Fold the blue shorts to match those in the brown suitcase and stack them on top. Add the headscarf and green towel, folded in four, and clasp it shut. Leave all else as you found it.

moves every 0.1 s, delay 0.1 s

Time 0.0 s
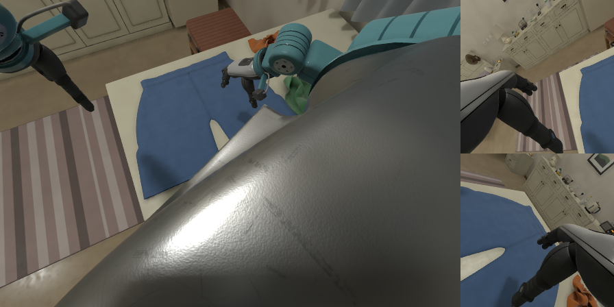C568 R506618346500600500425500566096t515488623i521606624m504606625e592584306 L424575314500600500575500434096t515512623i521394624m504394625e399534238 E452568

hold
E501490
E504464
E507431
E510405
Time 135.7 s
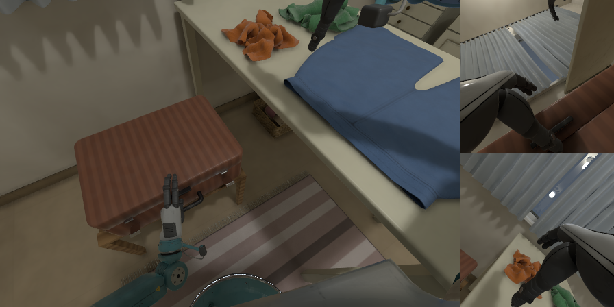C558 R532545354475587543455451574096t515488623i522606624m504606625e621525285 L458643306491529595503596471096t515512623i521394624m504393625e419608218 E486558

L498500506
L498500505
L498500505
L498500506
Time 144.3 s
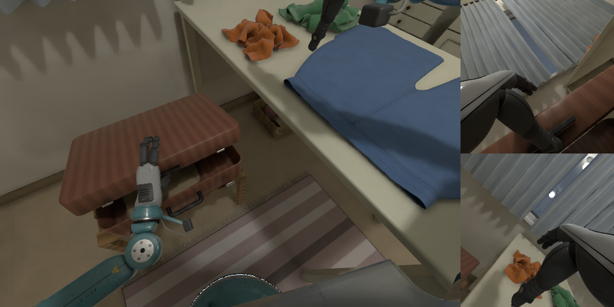C558 R532544354475587543455451574096t515488623i522606624m504606625e621525284 L452612318495550586515586451096t516510622i521394624m504393625e403601217 E486558

L491473513492500496500t498497501
L491475514493500495500e489491514
L491476515493500495500
L491477515492500496500
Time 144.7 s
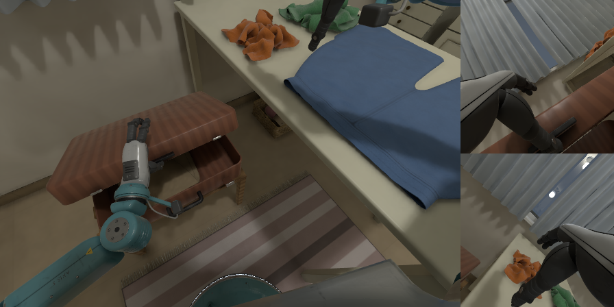C558 R532544354475587543455451574096t515488623i522606624m504606625e621525284 L448602324499560580521579442096t515512622i521394624m504393625e399597223 E486558

L494484510t498495501
L497493504498501499500
hold
L499499500500500500500
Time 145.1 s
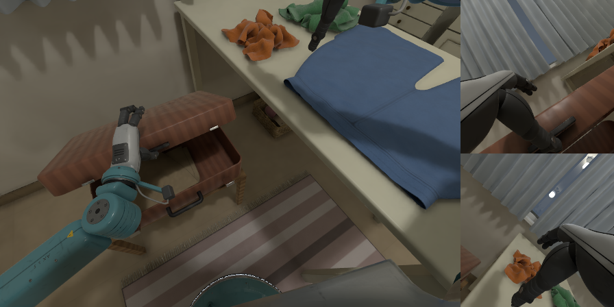C558 R532545354475587543455451574096t515488623i522606624m504606625e621525284 L447598327501564577522575438096t515510622i521394624m504393625e397596226 E486558

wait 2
L497494504498500499500
L493485512495500497500
L490478517492500496500
L488477519492500495500e489482525
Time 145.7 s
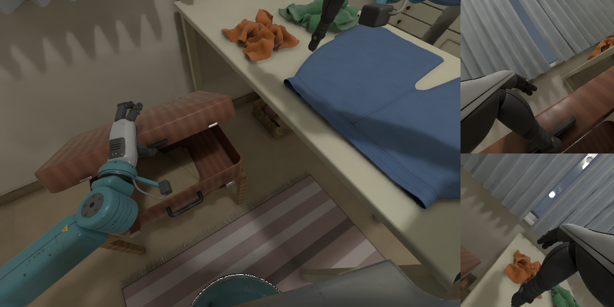C558 R532544354475587543455451574096t515488623i522606624m504606625e621525285 L445594330503567574525572435096t515510622i521394624m504393625e395593231 E486558

L488478520492500495500
L487478520492500495500
L487479521491501496500
L486480521492500496500
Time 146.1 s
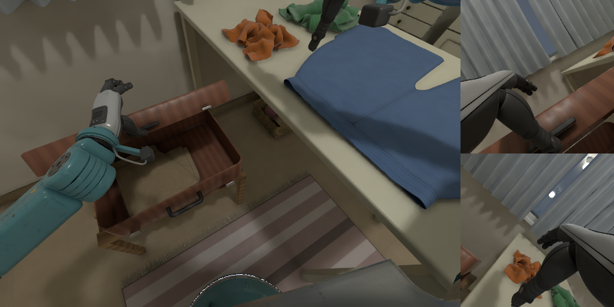C558 R532544354475587543455451574096t515488623i522606624m504606625e621525284 L441587337507574567529563428096t515510622i521394624m504393625e393587239 E486558

L486481521492500495500t499497500
L486483522492500495500
L490487517494500496500
L495493508
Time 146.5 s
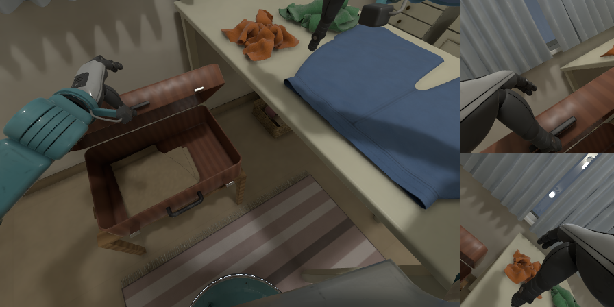C558 R532544354475587543455451574096t515488623i522606624m504606625e621525284 L435579346513581558533551421096t515509622i521394624m504393625e391579248 E486558

hold
Lt500499501
hold
L500500499t501498501
hold
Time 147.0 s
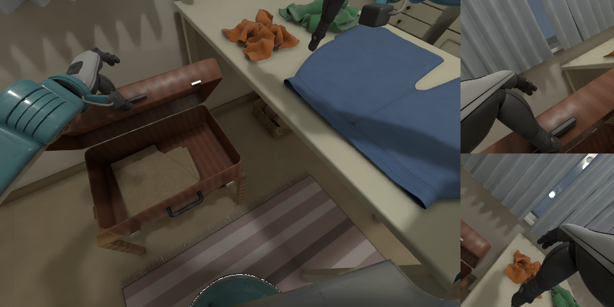C558 R532544354475587543455451574096t515488623i522606624m504606625e621525284 L434577348514582556534549420096t515509623i521394624m504393625e391578249 E486558

hold
hold
hold
hold
hold
hold
Lt501499500
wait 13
L495496508497500499500
L491492516494500497500
L488490520494500496500e499483516
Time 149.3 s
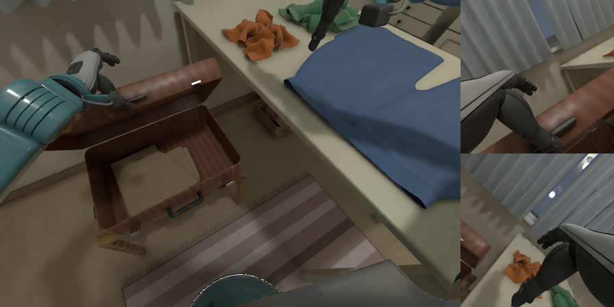C558 R532544354475587543455451574096t515488623i522606624m504606625e621525285 L434577349514583554534547419096t516510622i521394624m504393625e391577250 E486558

L488491520494500496500e500483515
L488491519494500497500
L489492519494500497500t499497500
L488493520494500496500
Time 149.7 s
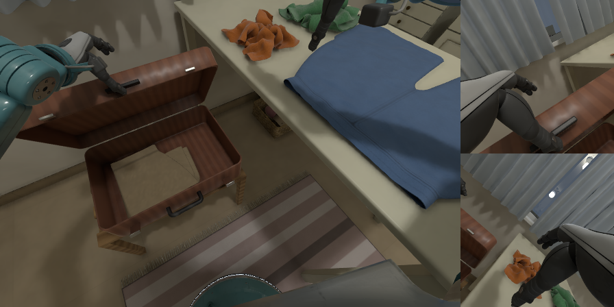C558 R532544354475587543455451574096t515488623i522606624m504606625e621525285 L428573358520587545536537414096t517510622i521394624m504393625e392569259 E486558

L488493520494500496500t498498500
L488493519495500497500
L489494519495500497500
L488494520494499497500t498498501
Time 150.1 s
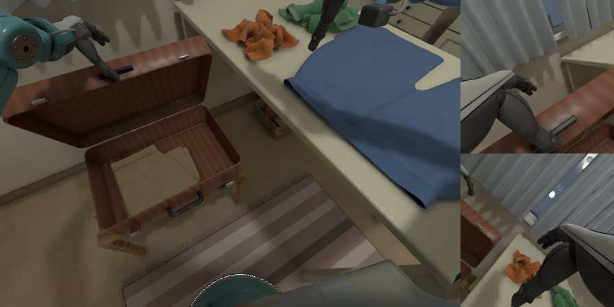C558 R532545354475587543455451574096t515488623i522606624m504606625e621525285 L424570366525589537538527411096t517509622i521394624m504393625e395563265 E486558

L489495518494499497500
L493497511497500498500t498498501
Lt498498500
hold
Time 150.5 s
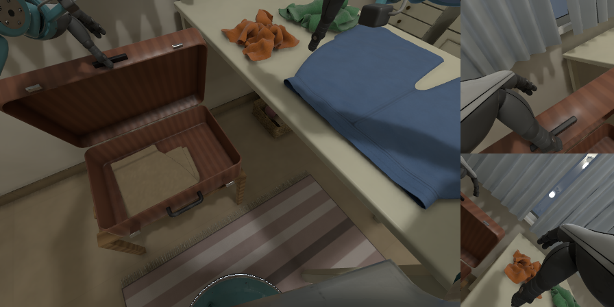C558 R532545354475587543455451574096t515488623i522606624m504606625e621525285 L420568372528591532539519410096t516510623i521394624m504393625e398559270 E486558

hold
L499500500
Lt498498501
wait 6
Lt498497500
hold
hold
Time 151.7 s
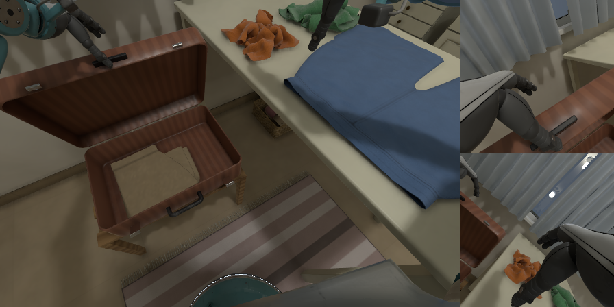C558 R532545354475587543455451574096t515488623i522606624m504606625e621525285 L420568372528591532539520410096t515508623i521394624m504393625e398559269 E486558

hold
Lt498498501
hold
hold
hold
hold
Lt499499500
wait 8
Lt500499500
hold
L501500500 B501500500
L501500498t500498500 B502501500
L502500497t500499500 B504501500
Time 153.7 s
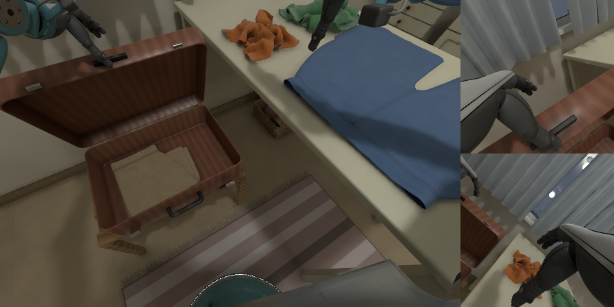C558 R532545354475587543455451574096t515488623i522606624m504606625e621525285 L420568371528591532539520410096t515508623i521394624m504393625e398559269 E486558

L502500495 B505502500
L504500494 B507502500
L504500492 B508503500
L505501492 B509503500
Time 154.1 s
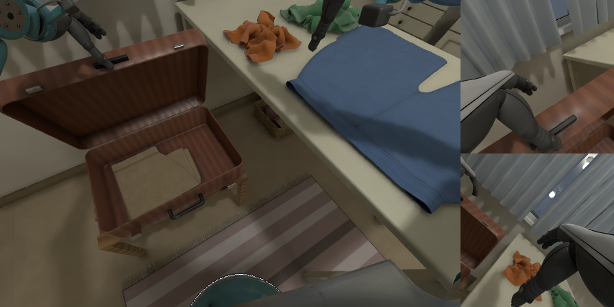C558 R532544354475587543455451574096t515488623i522606624m504606625e621525284 L422568369527591532539520410096t516509623i521394624m504393625e397560268 E486558

L505500491 B510504499
L506500489 B512504499
L507501488 B513504500
L507501488 B513504500
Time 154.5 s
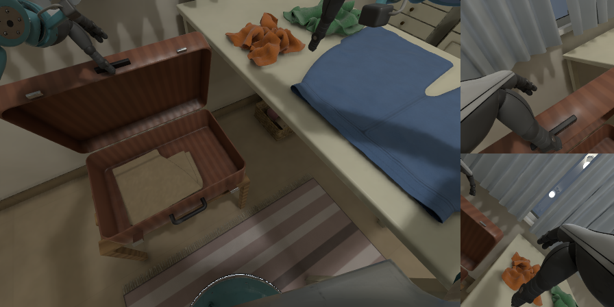C558 R532545354475587543455451574096t515488623i522606624m504606625e621525284 L425569364528591532539520410096t516509623i521394624m504393625e395562266 E486558

L507500488e494500494 B514505499
L508500487 B515505499
L508500486 B515505500
L508500486 B515505500
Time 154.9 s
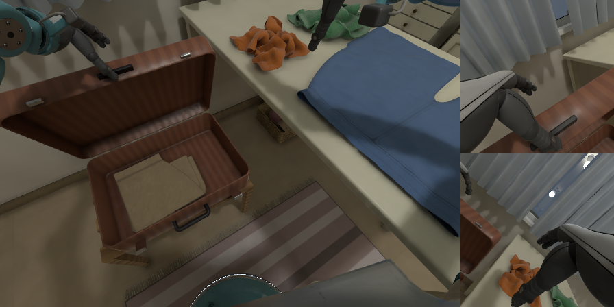C558 R532545354475587543455451574096t515488623i522606624m504606625e621525284 L428569358527591532539520410096t516509623i521394624m504393625e393563263 E486558

L508500486 B515505500
L508500486 B515505500
L508500487t499498500 B515505499
L507500487 B515505499
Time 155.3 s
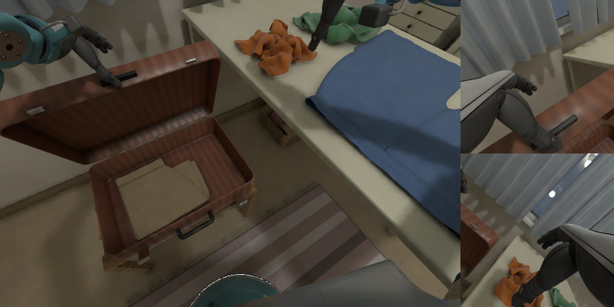C558 R532545354475587543455451574096t515488623i522606624m504606625e621525285 L432569352528591532539520410096t516509623i521394624m504393625e392565261 E486558

L507500487 B514505500
L507500488 B513504500
L506500489 B512504500
L506500490 B511504500
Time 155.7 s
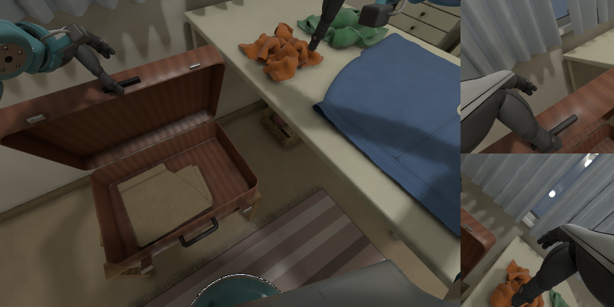C558 R532545354475587543455451574096t515488623i522606624m504606625e621525285 L435569347527591532539520410096t516508622i521394624m504393625e391566259 E486558

L505500491 B510503499
L504500491 B509503499
L504500493 B508503500
L503500494 B507502500
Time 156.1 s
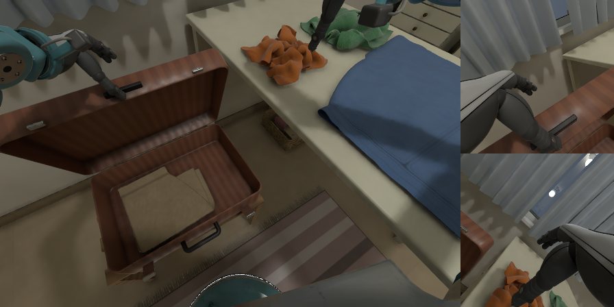C558 R532545354475587543455451574096t515488623i522606624m504606625e621525284 L436569344527591532539520410096t516508622i521394624m504393625e390567258 E486558

L503500495 B506502500
L502500497500499500500
L501500498 B502501500
hold
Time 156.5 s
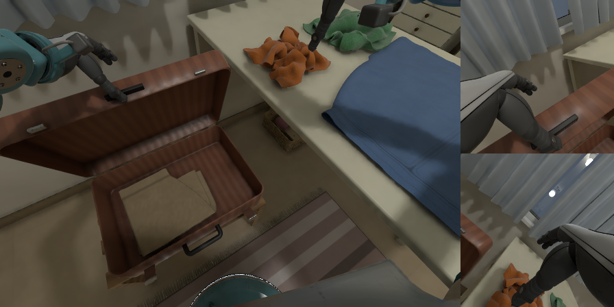C558 R532545354475587543455451574096t515488623i522606624m504606625e621525284 L437569342527591532540520411096t516508622i521394624m504393625e390567258 E486558

hold
hold
hold
hold
hold
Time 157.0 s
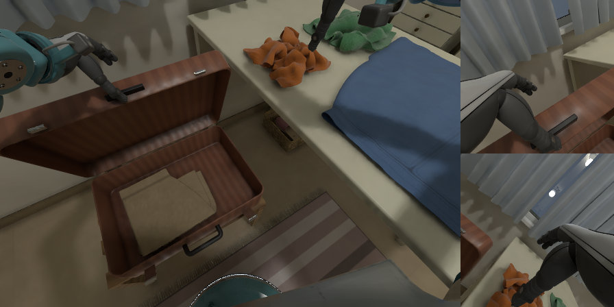C558 R532545354475587543455451574096t515488623i522606624m504606625e621525285 L438569342527591532540520411096t515508623i521394624m504393625e390567258 E486558

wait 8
Lt500499500
hold
Lt501499501
hold
hold
hold
hold
hold
Lt500499500
hold
hold
hold
hold
hold
hold
hold
L496500507496500498500
L492500514492500495500
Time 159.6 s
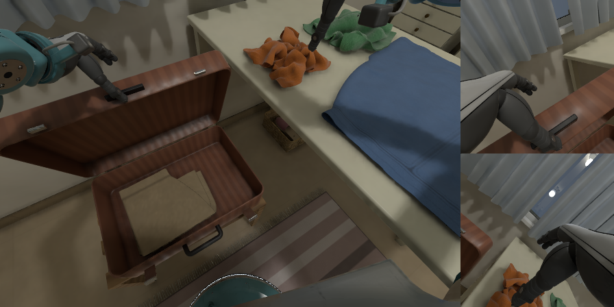C558 R532545354475587543455451574096t515488623i522606624m504606625e621525285 L437569343528591530540518410096t516509623i521394624m504393625e391567259 E486558

L489500517490500494500
L489500517490500494500
L490501516490500494500
L490502516490500494500
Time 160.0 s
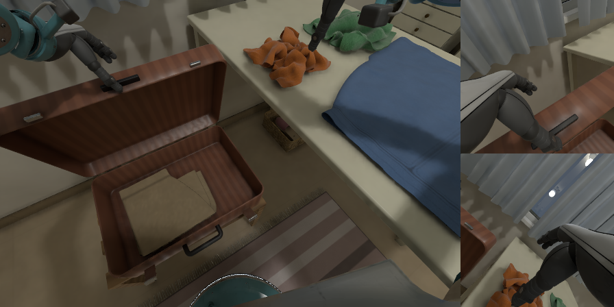C558 R532545354475587543455451574096t515488623i522606624m504606625e621525285 L433569349537592516541500409096t516509623i521394624m504393625e394563264 E486558

L490501515493500495500
L491499515495500497500
L491499515496499498500
L491500515496499497500
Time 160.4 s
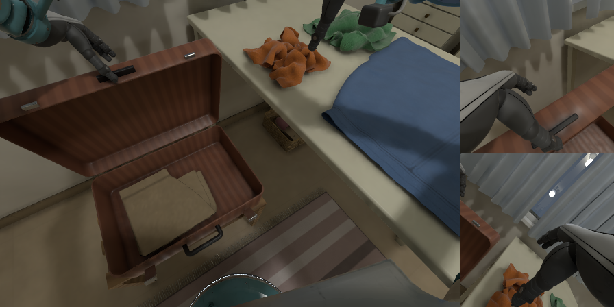C558 R532545354475587543455451574096t515488623i522606624m504606625e621525285 L430569354542591508540490409096t516509623i521394624m504393625e396560268 E486558

L490500515496500497500
L491500514496500498500t499499500
L495500509497500499500
Lt499499500
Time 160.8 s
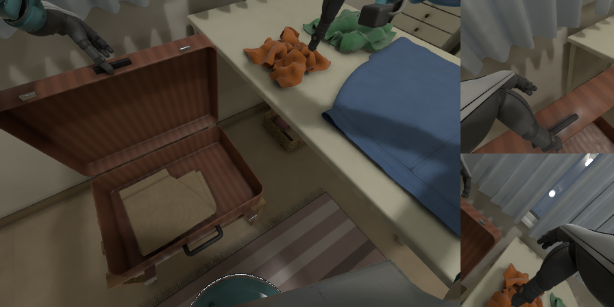C558 R532545354475587543455451574096t515488623i522606624m504606625e621525285 L426569360545589502540482410096t516508623i521394624m504393625e400554273 E486558

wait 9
Lt500499500
hold
hold
hold
hold
hold
Lt501500500
hold
hold
hold
hold
hold
hold
hold
Lt499503501
Lt499504500
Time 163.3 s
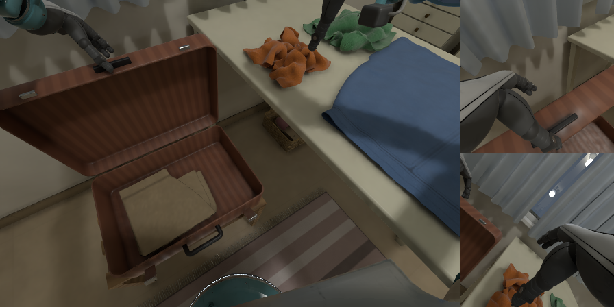C558 R532545354475587543455451574096t515488623i522606624m504606625e621525285 L426569360545589502540482410096t516509623i521394624m504393625e400554273 E486558

hold
hold
Lt500501500
hold
L499500501
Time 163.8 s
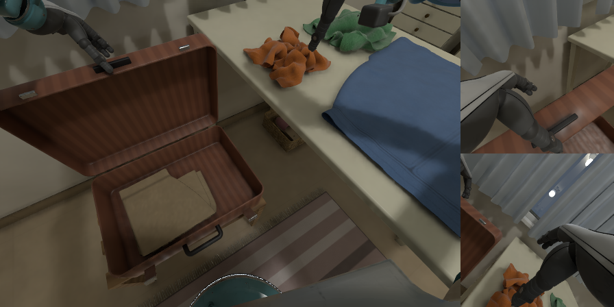C558 R532545354475587543455451574096t515488623i522606624m504606625e621525285 L426569360545589502540482410096t515512623i521394624m504393625e400554273 E486558

L498500503
L497500505
L497500505
L497500505499500499500
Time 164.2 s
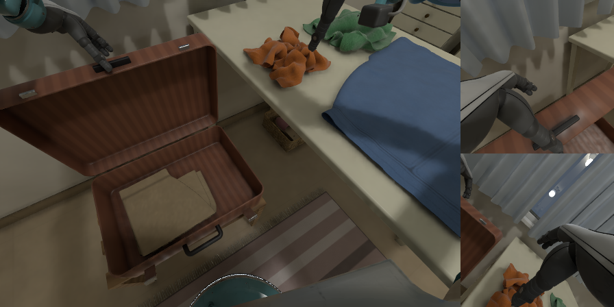C558 R532545354475587543455451574096t515488623i522606624m504606625e621525285 L425569362545589502540482410096t515513623i521394624m504393625e401553274 E486558

L497500505
L497500506
L497500505t500499500
L497500505499500500500
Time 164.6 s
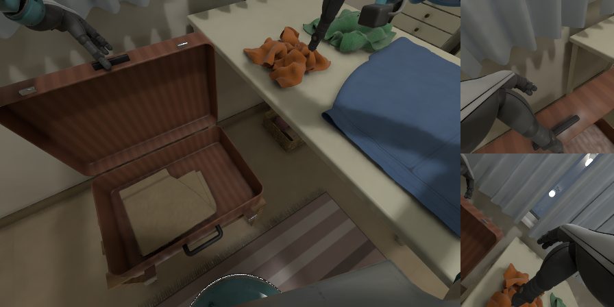C558 R532545354475587543455451574096t515488623i522606624m504606625e621525285 L424569364546589501540481410096t515513623i521394624m504393625e403552275 E486558

L497500505t500499500
L497500505
L497500505t499499500
L497500505499500499500
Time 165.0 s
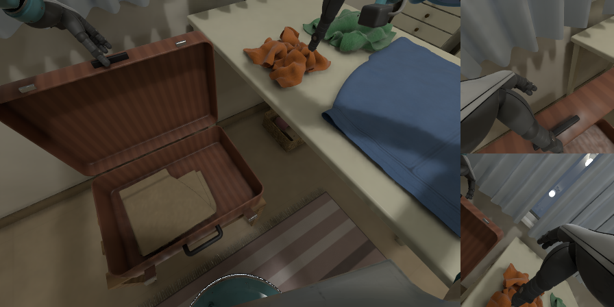C558 R532545354475587543455451574096t515488623i522606624m504606625e621525285 L423569366546589501540480411096t516512623i521394624m504393625e404550277 E486558

L497500505
L497500505
L496500506
L496501506
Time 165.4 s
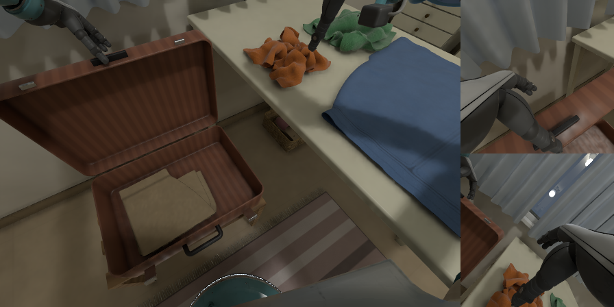C558 R532545354475587543455451574096t515488623i522606624m504606625e621525285 L422569368547588500540479411096t515512623i521394624m504393625e406548278 E486558

L497501505499500500500t501500500
L497500505
L497500505t500501500
L497500505
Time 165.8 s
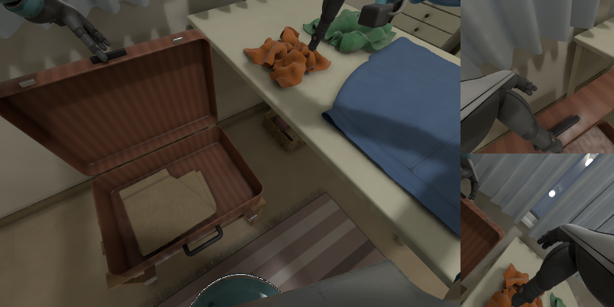C558 R532545354475587543455451574096t515488623i522606624m504606625e621525285 L420569371547588499540477411096t515513622i521394624m504393625e409544280 E486558

L497501505500500499500
L497501505499500499500t500497501
L496501506
L500500499t500493502
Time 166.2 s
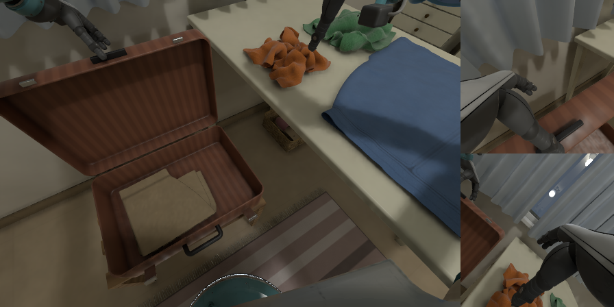C558 R532545354475587543455451574096t515488623i522606624m504606625e621525285 L419570372548588498539476411096t515518621i521394624m504393625e411542282 E486558

Lt500491503
Lt500491503
Lt500491503
hold
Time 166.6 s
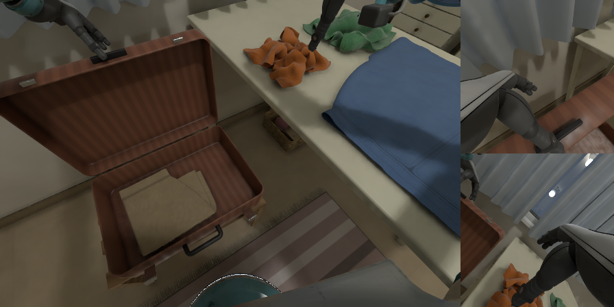C558 R532545354475587543455451574096t515488623i522606624m504606625e621525285 L420569372548588498539476411096t516515622i521394624m504393625e410542281 E486558

Lt500490502
hold
Lt499489502
hold
hold
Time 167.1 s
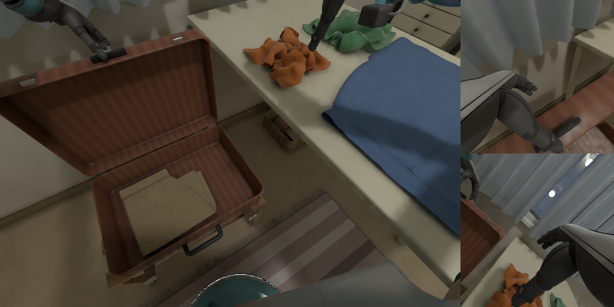C558 R532545354475587543455451574096t515488623i522606624m504606625e621525285 L420569372548588498539476411096t515511623i521394624m504393625e410542281 E486558

Lt499494501
Lt499497500
L499502502
hold
L499501500
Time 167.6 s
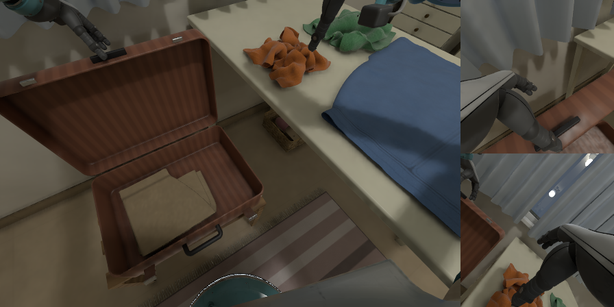C558 R532545354475587543455451574096t515488623i522606624m504606625e621525285 L420569372548588498539476411096t515511622i521394624m504393625e411542281 E486558

L500500498
L501500496
L502501496
L502501495
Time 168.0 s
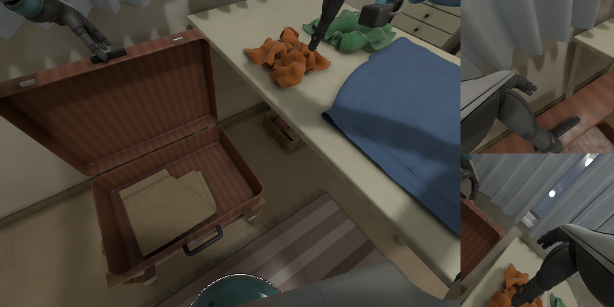C558 R532545354475587543455451574096t515488623i522606624m504606625e621525285 L420569370548588498539477411096t515510622i521394624m504393625e409545280 E486558

L503500495
L503500495t500502500
L503500494t501504500
L503500494
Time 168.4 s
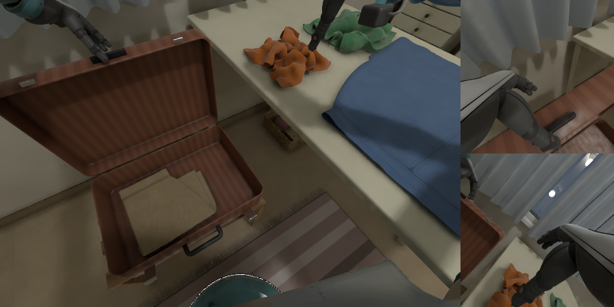C558 R532545354475587543455451574096t515488623i522606624m504606625e621525285 L421569369548588498539477411096t515508623i521394624m504393625e407546279 E486558

L504500495
L503500496t500501500
hold
hold
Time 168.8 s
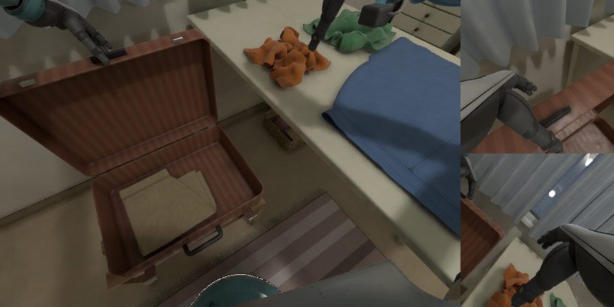C558 R532545354475587543455451574096t515488623i522606624m504606625e621525285 L423569366548588498539477411096t515512623i521394624m504393625e406549278 E486558

hold
hold
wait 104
L501484498
L503467496
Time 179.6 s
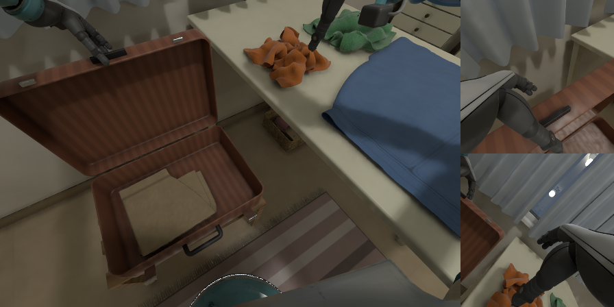C558 R532545354475587543455451574096t515488623i522606624m504606625e621525284 L423567366548588498539476411096t515512623i521394624m504393625e406548278 E486558

L504459494
L504462493500500501500
R499501501497503499500 L503471485501502504500
R499501501494507498500 L504481475503505507500
